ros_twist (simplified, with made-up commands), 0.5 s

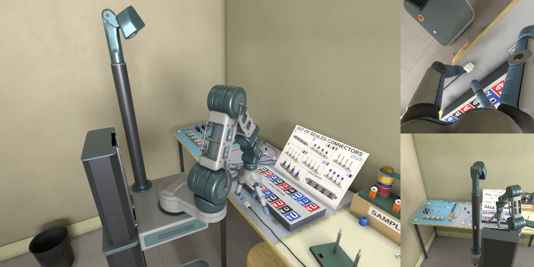R 384 -14 56, -1 0 -100, 100 5 -1, 29, tips 0 -24 157, 124 0 138, 0 24 157, -124 0 138. Base. Camera -75 -686 731, 31 86 -40, 93 -36 -5

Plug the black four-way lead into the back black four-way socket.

twist: {linear: {x: 0.000, y: 0.000, z: -0.016}, angular: {x: 0.00, y: 0.00, z: 0.00}}
gripper: {position: 0.029}
thumb: {thumb_x: 0.000, thumb_y: 0.000, thumb_z: 0.000}
index: {index_x: 0.000, index_y: 0.000, index_z: 0.000}
middle: {middle_x: 0.000, middle_y: 0.000, middle_z: 0.000}
ring: {ring_x: 0.000, ring_y: 0.000, ring_z: 0.000}
cmd_vel: {linear: {x: 0.000, y: 0.000}, angular: {z: 0.000}}
